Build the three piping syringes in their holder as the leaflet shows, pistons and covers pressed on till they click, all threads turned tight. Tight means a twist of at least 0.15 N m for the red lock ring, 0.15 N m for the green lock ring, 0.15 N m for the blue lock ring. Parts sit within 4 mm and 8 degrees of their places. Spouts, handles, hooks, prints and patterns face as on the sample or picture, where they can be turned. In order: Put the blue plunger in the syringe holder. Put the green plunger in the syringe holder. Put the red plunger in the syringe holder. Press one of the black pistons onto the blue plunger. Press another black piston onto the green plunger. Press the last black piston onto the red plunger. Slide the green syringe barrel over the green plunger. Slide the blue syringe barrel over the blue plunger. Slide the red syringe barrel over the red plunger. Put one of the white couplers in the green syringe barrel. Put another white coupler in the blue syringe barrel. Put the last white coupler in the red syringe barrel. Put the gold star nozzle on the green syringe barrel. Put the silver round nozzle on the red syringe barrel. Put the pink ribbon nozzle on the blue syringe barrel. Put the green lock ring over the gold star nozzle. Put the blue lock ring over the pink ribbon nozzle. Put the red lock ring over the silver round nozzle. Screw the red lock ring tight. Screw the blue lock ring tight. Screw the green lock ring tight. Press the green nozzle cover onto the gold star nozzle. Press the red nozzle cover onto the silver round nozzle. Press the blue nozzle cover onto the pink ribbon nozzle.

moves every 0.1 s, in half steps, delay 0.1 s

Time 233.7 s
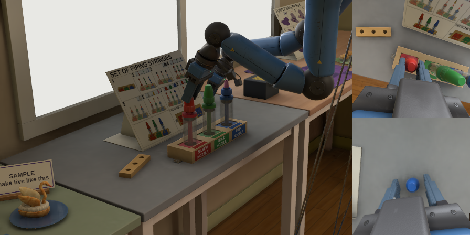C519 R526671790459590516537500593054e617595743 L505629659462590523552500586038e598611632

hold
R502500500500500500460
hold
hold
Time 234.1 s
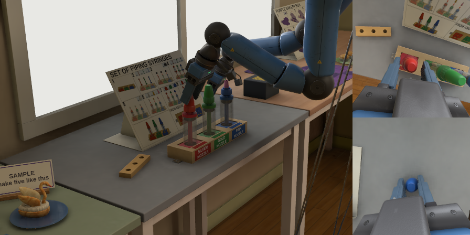C519 R527671790459590516536500593029e617595743 L506629659463590523552500586048e598611632

R500498500 L500498500500500500540
R500482498 L500488500500500500540
R501460496500498500500 L500472500500500500540
R503430486500490498500 L502454498500500500540
R502406472501484496500 L502444498500500500530
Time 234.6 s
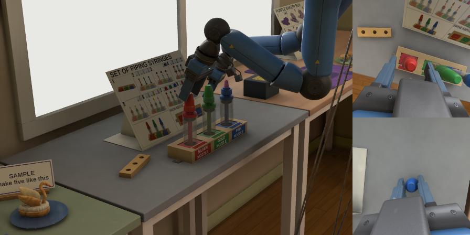C519 R527662788459590515534500594029e620597741 L506623659463590523552500586078e595611632

R505400450499476496500 L500452500
R508406428499470496500 L500466500
R510418410499468496500 L500484500
R510430400499466496500
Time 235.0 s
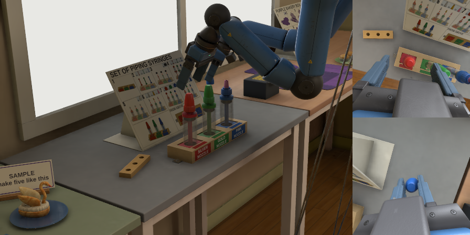C519 R528643777459591508517499599029e623600737 L506616659462590523552500586094e591611633

R511444392498466498500
R513454386498466500500
R514460382498466500500
R514464380496466499500
